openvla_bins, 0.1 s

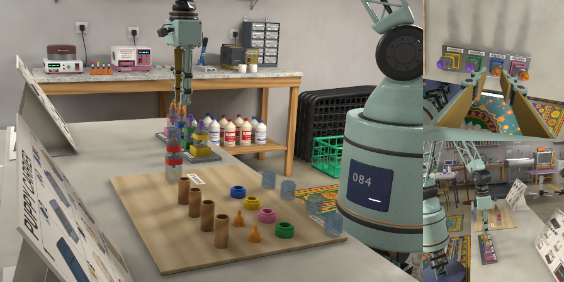R -94 -146 1481, -3 96 27, -42 -25 87, 35. Base. Camera 418, 3 -96 -26

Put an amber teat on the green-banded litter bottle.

132 130 111 128 128 128 51 128 128 128
